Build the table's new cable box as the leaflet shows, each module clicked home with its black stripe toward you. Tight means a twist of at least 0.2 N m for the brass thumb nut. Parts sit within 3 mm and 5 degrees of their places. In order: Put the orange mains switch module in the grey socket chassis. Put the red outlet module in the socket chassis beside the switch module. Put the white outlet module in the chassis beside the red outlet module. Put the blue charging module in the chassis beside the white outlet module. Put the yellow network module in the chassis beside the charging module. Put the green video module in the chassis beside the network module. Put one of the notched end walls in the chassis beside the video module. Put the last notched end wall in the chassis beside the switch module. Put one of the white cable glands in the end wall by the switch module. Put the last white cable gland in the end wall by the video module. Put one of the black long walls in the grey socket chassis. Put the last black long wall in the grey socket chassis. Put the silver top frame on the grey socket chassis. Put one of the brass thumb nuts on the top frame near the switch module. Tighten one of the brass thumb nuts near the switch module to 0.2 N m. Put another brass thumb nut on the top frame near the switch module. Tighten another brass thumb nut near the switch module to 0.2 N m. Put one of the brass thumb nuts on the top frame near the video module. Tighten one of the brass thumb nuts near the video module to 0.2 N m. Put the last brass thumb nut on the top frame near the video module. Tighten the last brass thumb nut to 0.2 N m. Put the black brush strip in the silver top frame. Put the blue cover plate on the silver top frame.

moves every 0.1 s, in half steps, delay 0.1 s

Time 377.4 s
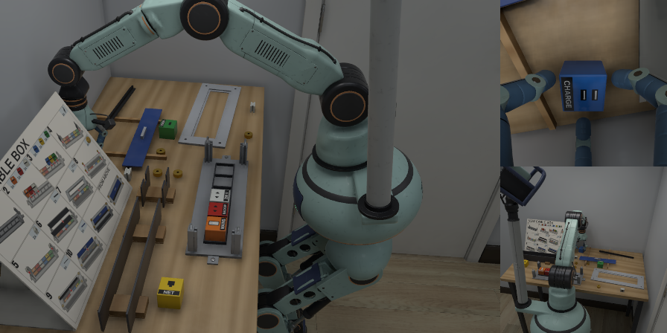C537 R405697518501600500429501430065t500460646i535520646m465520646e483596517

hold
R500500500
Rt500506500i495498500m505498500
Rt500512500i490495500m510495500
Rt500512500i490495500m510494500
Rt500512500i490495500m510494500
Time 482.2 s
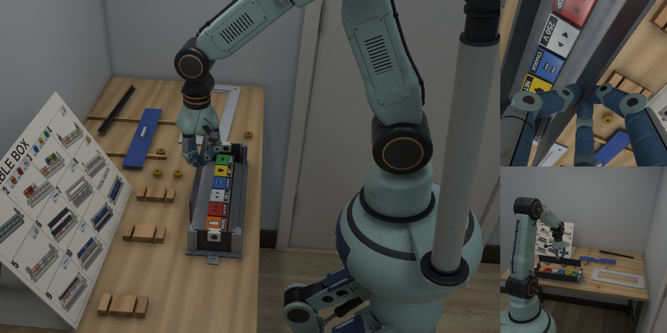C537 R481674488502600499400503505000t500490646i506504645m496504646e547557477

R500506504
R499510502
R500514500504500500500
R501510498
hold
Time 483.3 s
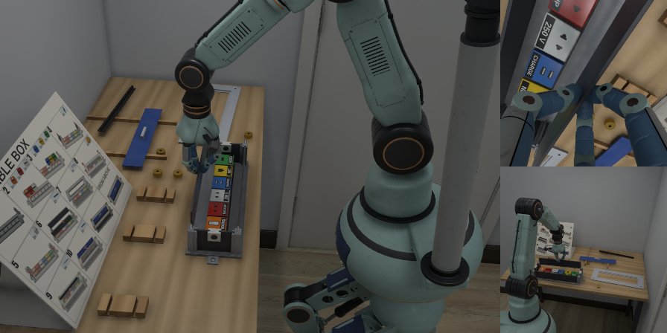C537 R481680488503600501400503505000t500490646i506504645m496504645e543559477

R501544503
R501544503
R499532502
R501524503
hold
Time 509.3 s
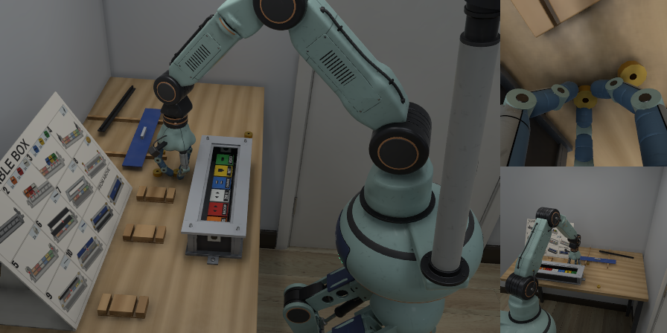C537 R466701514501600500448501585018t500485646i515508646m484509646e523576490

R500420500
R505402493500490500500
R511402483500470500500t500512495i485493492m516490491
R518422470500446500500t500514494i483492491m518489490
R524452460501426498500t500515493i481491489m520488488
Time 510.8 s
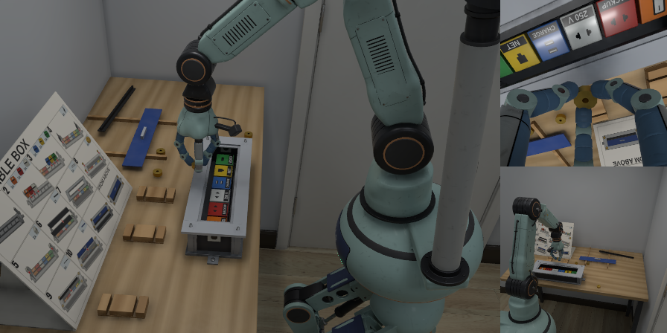C537 R483674484501600500432501427018t500485646i515509646m484509646e550555475

R530500449501406498500
R530500449501408498500
R530498449498406499500
R530498449498406499500
R530500449500406500500
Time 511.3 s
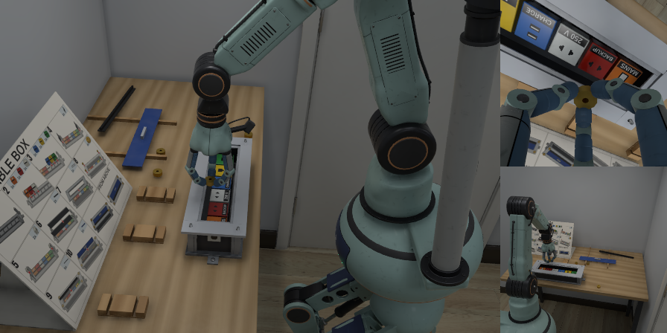C537 R491674470501600501514500401018t500485646i515509646m484509646e556553472

R528500449500408500500
R530500449498408499500m521489487
R530500449499406497500
R529500451500410500500
R526500454500418500500
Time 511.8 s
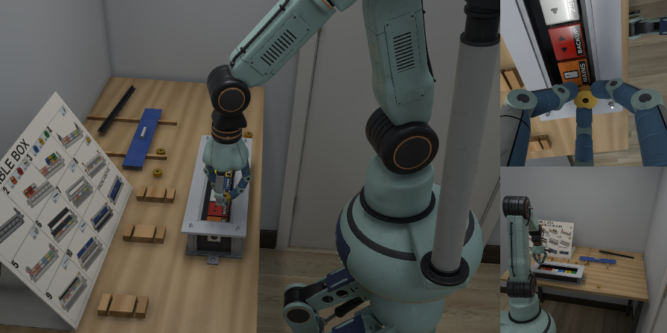C537 R498674458501600501581500441018t500485646i515508646m484510646e560551470

R524504458498424499500
R523512462498430499500
R518520470498444499500
R511522483500466500500
R505518491500484500500
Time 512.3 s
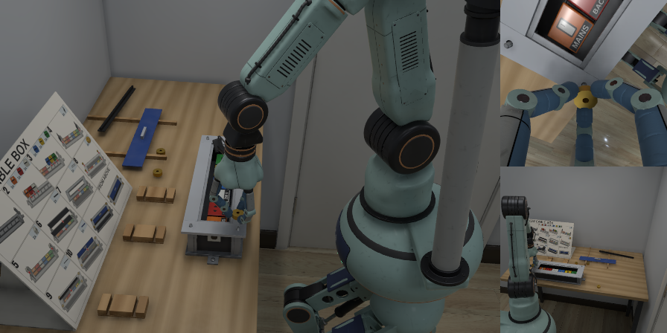C537 R505676447501600501600499505017t500485646i515508646m485510646e561551469

Ri480492489m520487488
R500502500
hold
hold
R498502499
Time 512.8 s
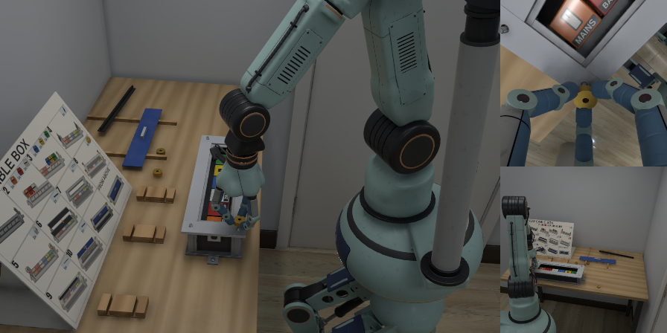C537 R505679446501600501599499512018t500485646i515509646m484509646e559552468

R497504501
R497504501
R499504502
R500508500
R500510500
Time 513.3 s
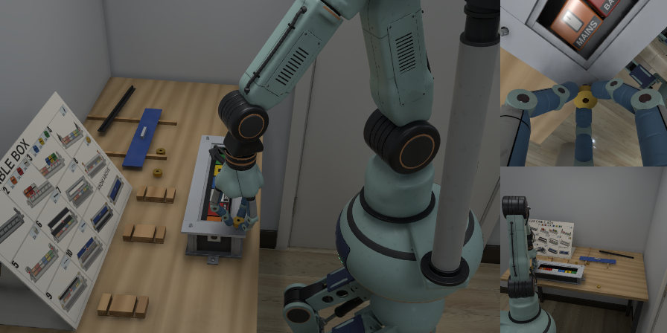C537 R505680446501600501599499512018t500485646i515509646m484509646e559552468

R500510500
R500508500500508500500
R500504500500548500500
R501500503500592500500
R501502503500614500500
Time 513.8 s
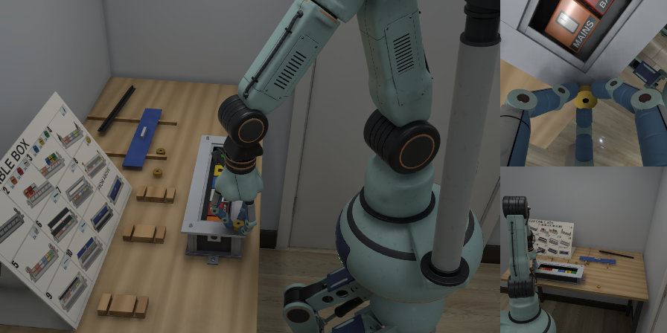C537 R505682446501600501600499497017t500485646i515508646m484510646e557553467

R501502503500618500500
R503502503500616500500
R504502501500618500500
R502500501501618498500t499514493i480493489
R502500501501616498500
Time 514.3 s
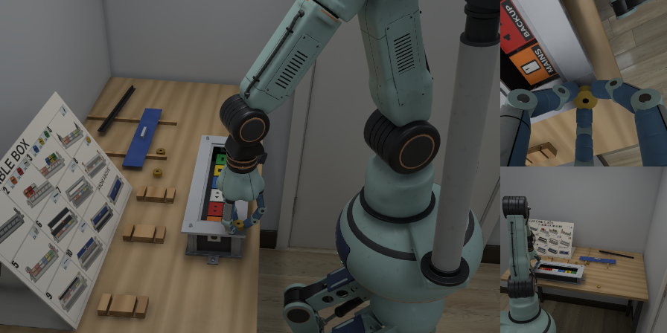C537 R505682446500600501534500406017t500486646i515508646m484510646e557552467

R503502499500616500500
R503502499500616500500
R503502499500618500500
R501502498500618500500
R501500498500618500500
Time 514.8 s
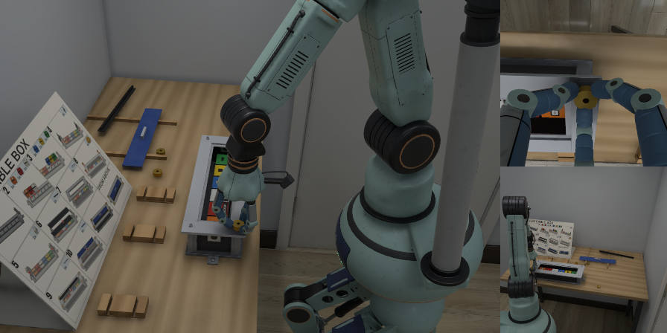C537 R506682446501600501441501420017t500486646i515509646m484510646e558552467

R501502498500616500500
R499502497500616500500
R499500497500618500500
R499502497500616500500t499514493i479494489m520486487
R499502497500618500500
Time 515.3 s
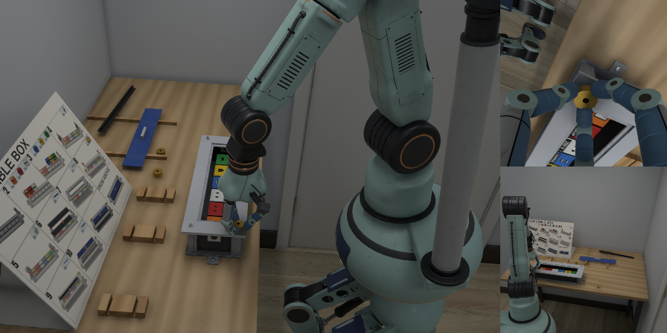C537 R506682445501600501401501517017t500486646i515509646m484510646e557552467

R498500499498616499500
R498502499500618500500
R497502501500618500500
R497502501500616500500
R497502501500618500500
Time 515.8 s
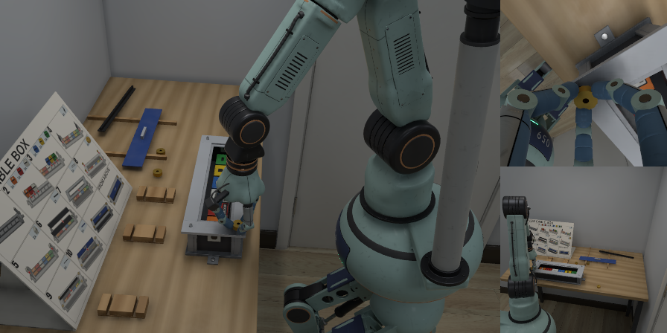C537 R505682445501600500470500595017t500485646i514509646m484509646e557553467

R497502501500618500500
R499502502502616501500
R499502502502610501500
R499502502500568500500t499514493i480492489m521488487
R499500502500526500500
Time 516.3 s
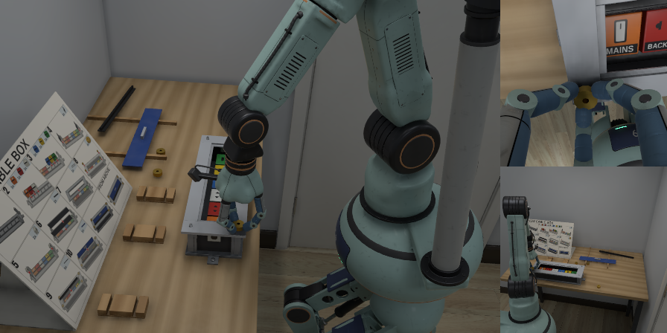C537 R505682445501600501570499572017t500486646i514509646m484509646e557553467

hold
R500502500
Rt499510495i485494493m516491491
Rt500503499i495498498m506497498
Rt500499500i501501500m499500500
Rt500497500i502502500m497501500
Rt500495500i504503500m496502500
Rt500489500i508505500m492504500
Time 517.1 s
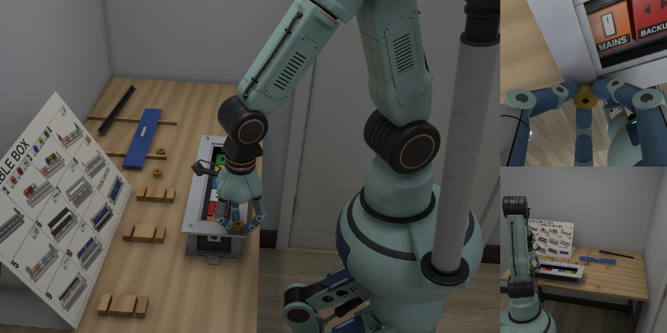C537 R505682445501600501577499563023t500483646i516510646m481511646e556553467

Ri506503500m494503500
Rt500494500m498501500
hold
hold
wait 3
R504498501
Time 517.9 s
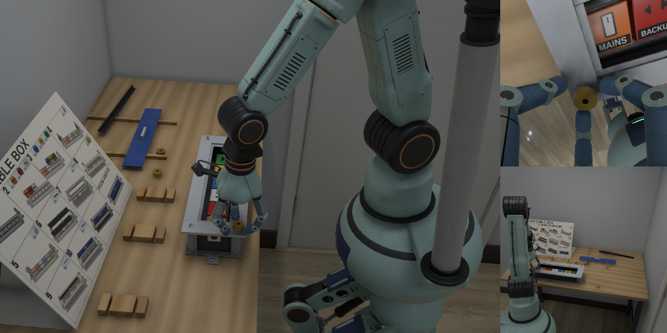C537 R505682445501600501577499563038t500473647i523514646m477513646e556553467

R506496502500492500500
R504496501501450498500
R500498500503408497500
R498500499505388498500
R500500500504384500500
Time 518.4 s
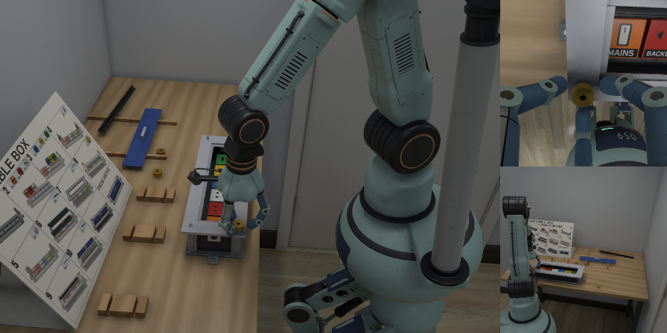C537 R505682446501600503531496595038t500473647i523514646m477513646e557553467

R502500501504382500500
R502498501504384500500
R503498503504384501500
R505498508504382501500
R503500516502384501500
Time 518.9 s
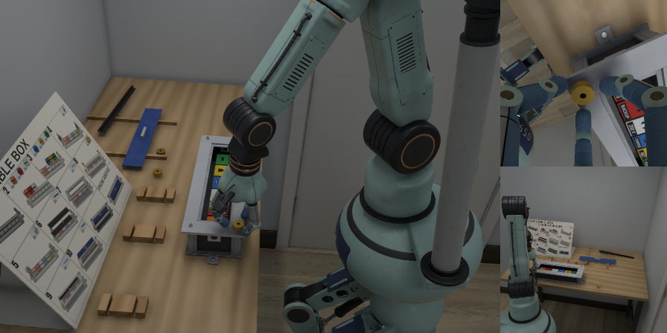C537 R506681446497600506437493578038t500473647i523514646m477513646e558552467

R494500517500382500500
R484500513500382500500
R478500507500384500500
R475500497500384500500
R475500488500382500500
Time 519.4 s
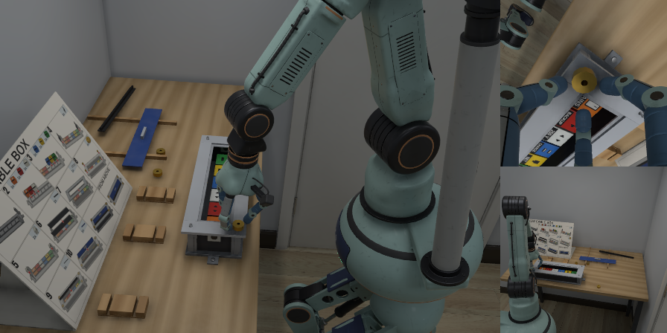C537 R502681449494600498405494469038t500473647i523514646m477513646e559552469

R478500479500382500500
R485500473500382500500
R505500470500382500500
R520500471500396500500
R514500490500480500500
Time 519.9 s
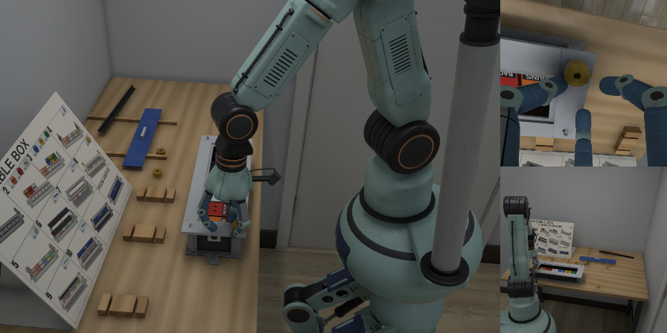C537 R500681442499600494473494404038t500473647i523514646m477513646e555553467

R503500510500568500500t500501500
R502502518500610500500
R504502517500622500500t500504499
R507500511500622500500
R505500508500620500500t500505499
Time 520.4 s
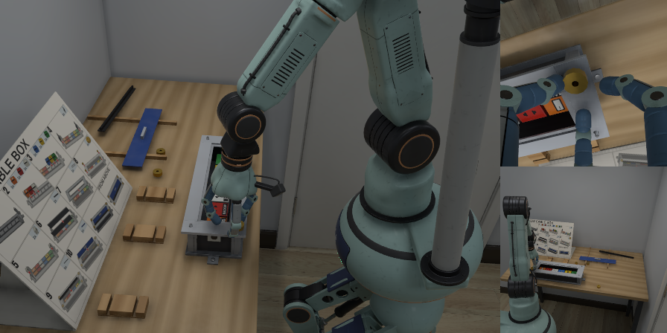C537 R501681445495600497418495442039t500470647i523514646m477513646e557553468

R502500505499620502500
R500500504499620502500
R500500504499620502500t500506498
R498502506500622500500t500507498
R498502506500620500500t500508498
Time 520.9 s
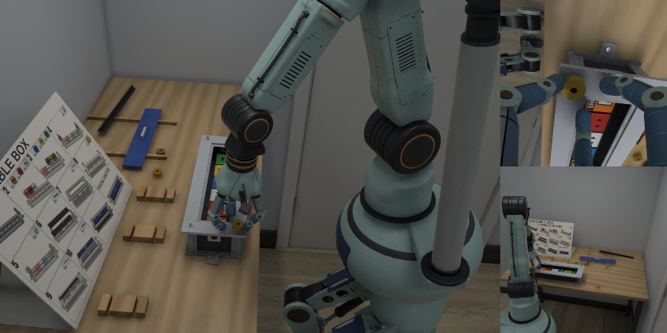C537 R503681447495600504412494547040t500470647i523514646m477513646e558552468

R498500506501618503500
R499500508501620503500t500509497
R501500513500622500500t500510497
R505502515500620500500
R510502514502620501500t500510497
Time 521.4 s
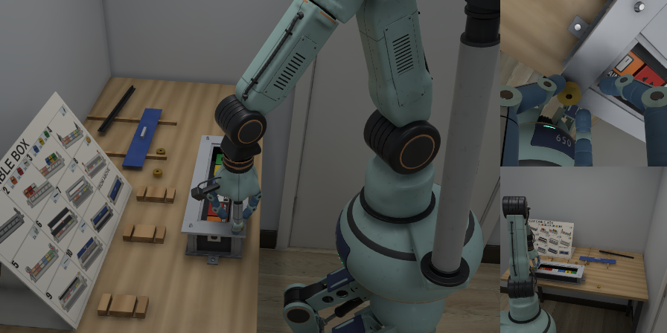C537 R504681449501600507502493600039t500471647i523514646m477513646e556553467

R516500515502620501500t500510497
R516500515500604500500t500510497
R498500512501522498500
R478500507501436498500
R474500490502394501500
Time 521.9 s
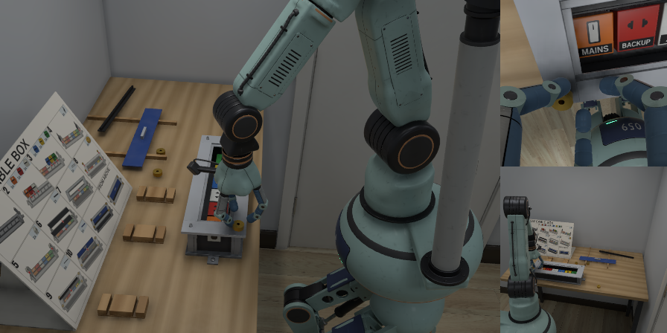C537 R504681452505600506558492581035t500478645i523514646m477513646e556553468

R482500474500384500500t500499500
R497500469500382500500t500494502
R508500473500382500500t500492502
R517500483500382500500
R519500494500382500500
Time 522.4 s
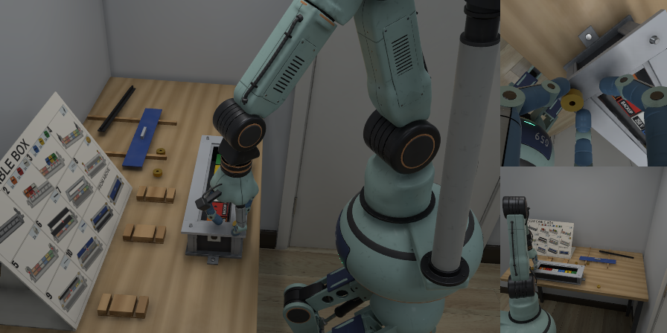C537 R503682445497600507446492584037t500474646i523514646m477513646e556553466

R515500506498384499500
R510500514498384499500
R500500517500384500500
R488500515500384500500
R478500507501384498500
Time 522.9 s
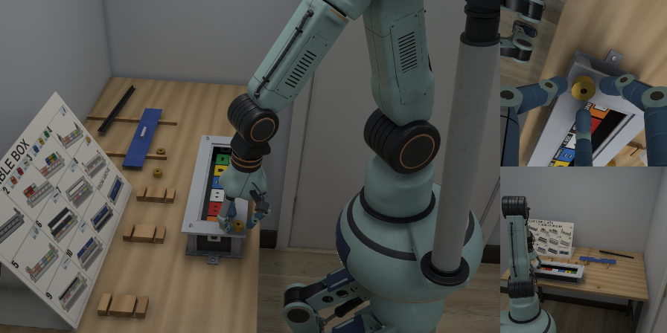C537 R504682448494600500401494491038t500473646i523514646m477513646e560552469

R473500498500382500500
R474500484500382500500
R482500474500382500500
R499500468500382500500
R517500472500398500500
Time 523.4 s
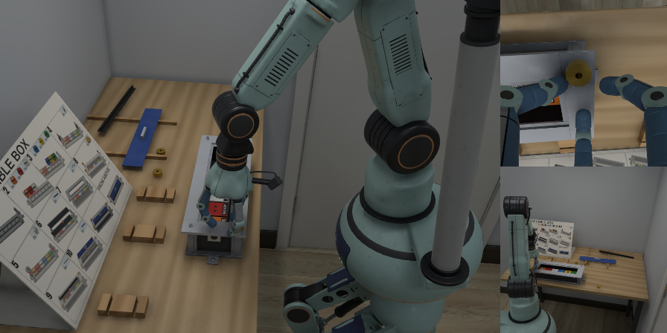C537 R499682443499600494464494407038t500473646i523514646m477513646e555553467

R514500490500480500500
R505500510500568500500t500501500
R502502518500610500500
R504500517500620500500t500503500
R507500511500620500500
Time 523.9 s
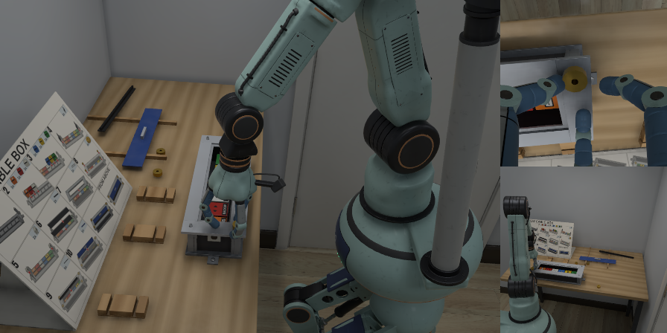C537 R501682445496600496433494426039t500471647i523514646m477513646e556553467

R506502507500620500500t500504499
R502500505500620500500t500505498
R500500504499622502500
R500500504501622503500t500506498
R500500506499620502500t500507498
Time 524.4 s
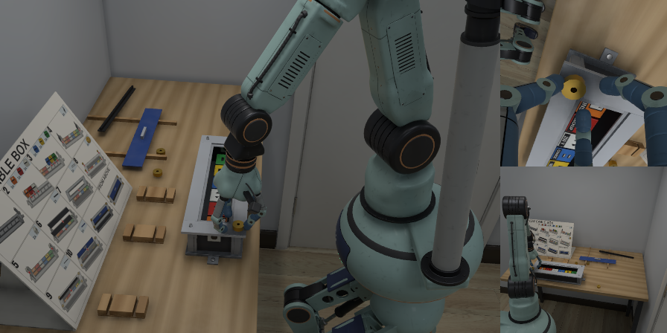C537 R503682447494600503404494526040t500470647i523514646m477513646e558552468

R498500506499620502500t500508498
R499500508500620500500t500509498
R499500508500622500500
R500500511502620501500t500510497
R505500515502618501500t500510497
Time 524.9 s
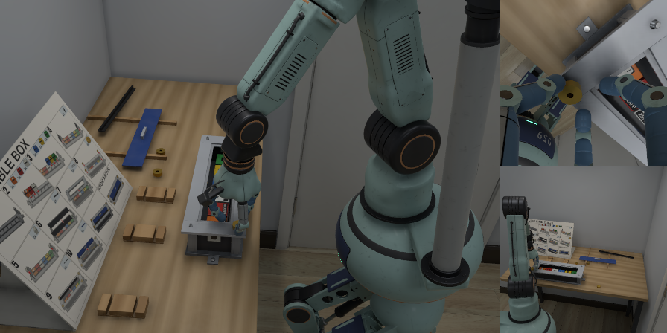C537 R503682449500600507490493599039t500471647i523514646m477513646e556553467

R511500517502620501500t500510497
R516500515500620500500t500510497
R519500512500612500500t500511497
R516500508503572499500
Rt500509497
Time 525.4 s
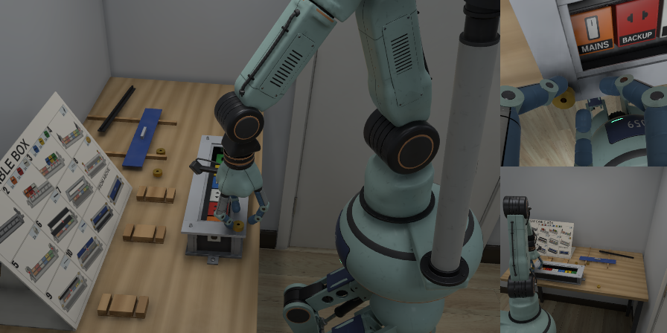C537 R506682451506600505574493567037t500474647i523514646m477513646e556553468

R506502502500506500500
hold
R506500502
Rt500506497
hold
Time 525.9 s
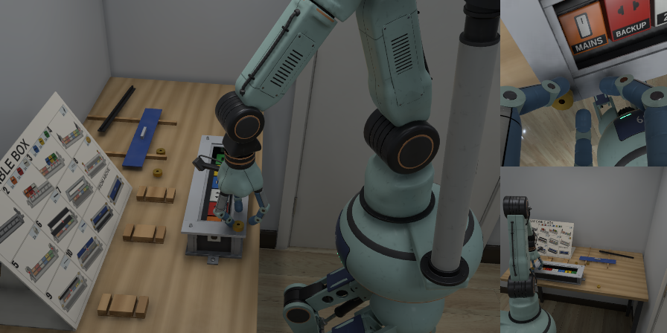C537 R506682451506600505577493563036t500475646i523514646m477513646e557553468

R499500502501482498500t500505497
R483500504501436498500t500505498
R472500500500398500500t500504498
R474498484500384500500t500502499
R487500472500384500500t500497501
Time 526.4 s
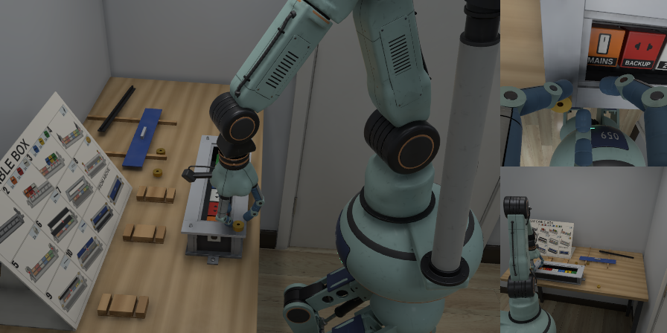C537 R502682450503600508523492597033t500479644i523514646m477513646e554554467

R501500470500384500500t500495502
R511500476500384500500t500495502
R518500487498384499500
R519500496498384499500t500498501
R514500508498382499500
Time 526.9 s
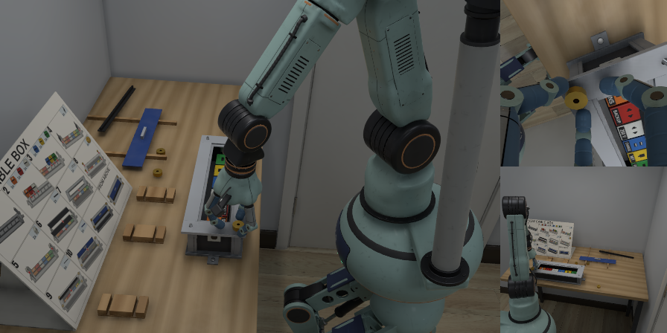C537 R504682445496600506432493573037t500474646i523514646m477513646e556553466

R507500515500382500500
R495500518500382500500
R486500514500384500500
R477500504500382500500
R473500492500384500500
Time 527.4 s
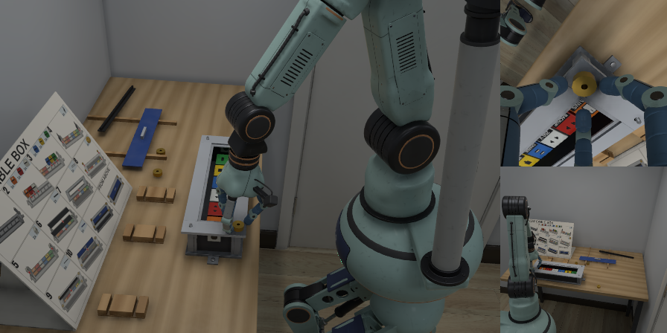C537 R503682448494600499404494473038t500473647i523514646m477513646e559552469

R475500480500384500500
R485500473500382500500
R506500468500380500500
R517500477500418500500
R511500498500510500500
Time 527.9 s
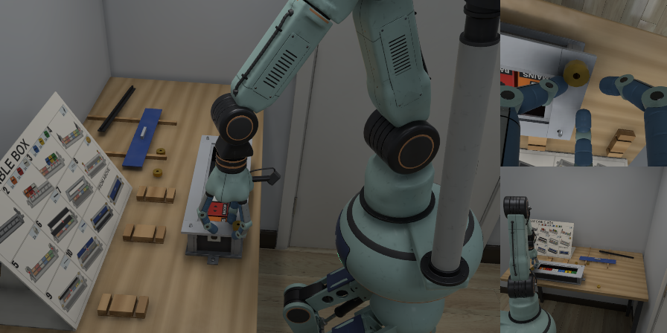C537 R500682442499600494478494403038t500473647i523514646m477513646e555553467

R503500514500586500500
R504502517500614500500
R505502515500620500500t500502499
R507500511500622500500t500503499
R506500507500622500500t500504499
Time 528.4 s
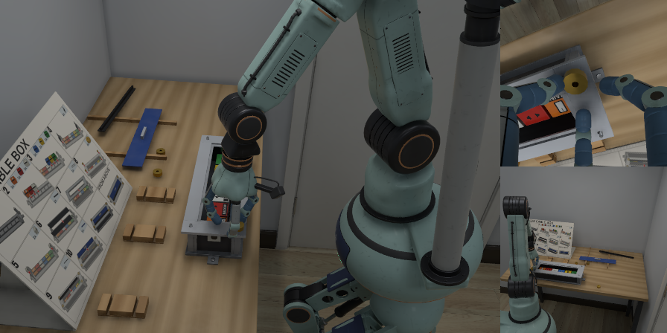C537 R501682446495600498410494457039t500470647i523514646m477513646e557552468

R502500505500622500500
R500500504500620500500t500505499
R500500504499620502500t500506498
R498500506501620503500t500507498
R498500506501620503500
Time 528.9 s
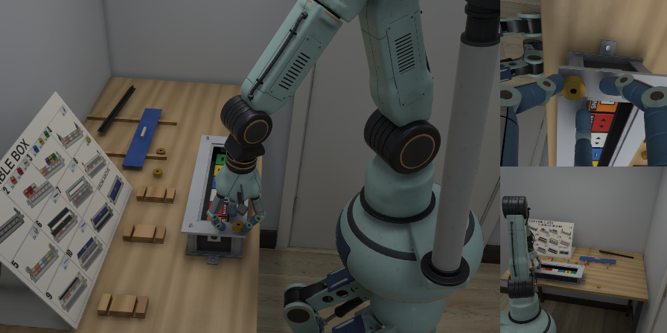C537 R503682448495600504415494553040t500470647i523514646m477513646e558552467

R498500506499618502500t500508498
R500500511500620500500t500509498
R503500514500620500500t500509498
R506500513502620501500t500510497
R511500515502620501500t500510497
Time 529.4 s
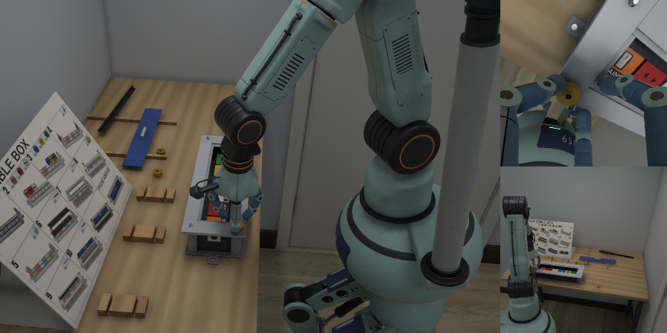C537 R504682449501600507508493599039t500470648i523514646m477513646e556553467

R518500515500620500500t500510497
R512500513500584500500t500510497
R492500510501496498500
R475500503503422499500
R472500489502392501500
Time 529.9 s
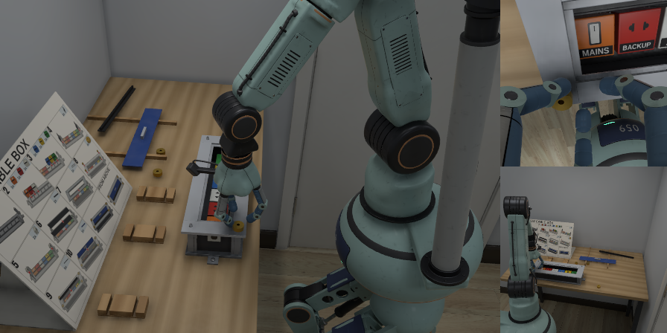C537 R504682452505600506555492583034t500478645i523514646m477513646e555553468

R483500477500390500500t500498500
R494500472500388500500t500493502
R504500474500388500500t500493502
R510500478498388499500
R516500487498388499500
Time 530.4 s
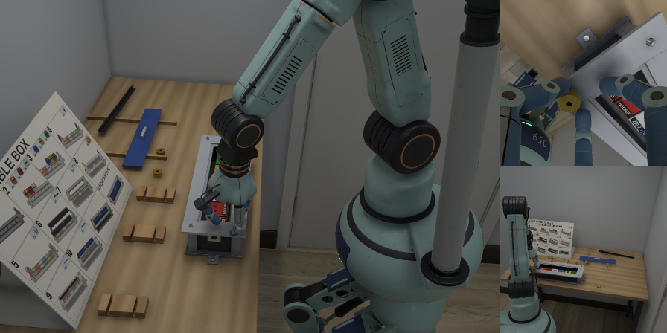C537 R502682445497600507446493584037t500474646i523514646m477513646e555553466

R517500494500390500500
R516500502500390500500
R512500509498390499500
R505500510500388500500
R498500512500388500500
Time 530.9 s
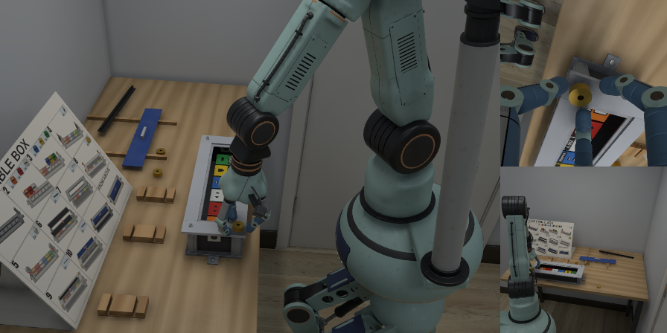C537 R505682446493600500400493496037t500474646i523514646m477513646e560552468

R492500510501388498500
R487500506500388500500
R484500498500388500500
R483500489500388500500
R487500482500388500500
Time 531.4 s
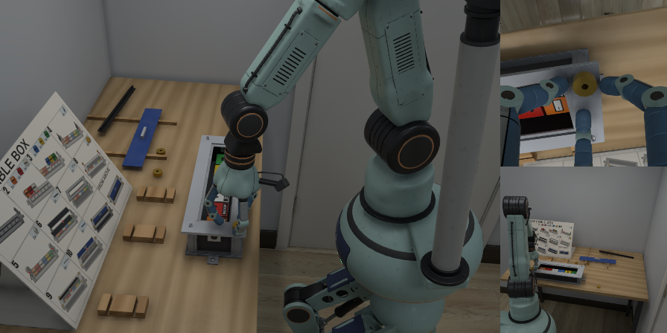C537 R502682446497600495444494417037t500474646i523514646m477513646e558552468

R494500476500388500500
R502500473500388500500
R511500472500388500500
R520500480500390500500
R532500495500388500500
